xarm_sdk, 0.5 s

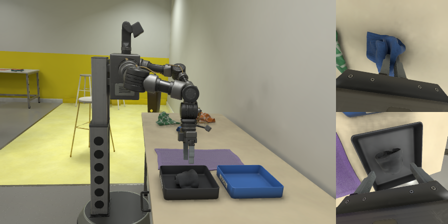R 322 -745 935, 0 -24 -97, 0 -97 24, 96. L 483 9 851, -3 28 -96, 14 -95 -29, 12. Base. Camera 56 -1819 1385, 15 96 -22, 99 -14 5
right.set_servo_cartesian([322.5, -744.9, 934.8, 166.1, -0.1, -0.1])
right.set_gripper_position(742)
left.set_servo_cartesian([483.0, 8.6, 850.8, -163.4, -0.6, 8.2])
left.set_gripper_position(94)
base.move(0.0, 0.0, 0.0)

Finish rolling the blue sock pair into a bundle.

right.set_servo_cartesian([340.1, -697.5, 955.2, 166.1, -0.1, -0.1])
right.set_gripper_position(759)
left.set_servo_cartesian([480.0, 22.7, 870.7, -180.5, 0.0, 9.9])
left.set_gripper_position(47)
base.move(0.2, 0.0, 0.0)
